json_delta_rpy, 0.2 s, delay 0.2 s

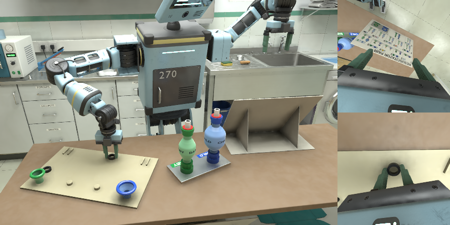R 313 -395 28, 0 0 -100, 31 95 0, 34. L 340 391 460, 0 0 -100, 0 100 0, 110. Base. Camera 1298 -424 700, -86 27 -43, 30 95 -1

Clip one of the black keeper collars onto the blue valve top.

{"right": {"position": {"x": 15.4, "y": 39.9, "z": 8.0}, "grip": 0.22}}
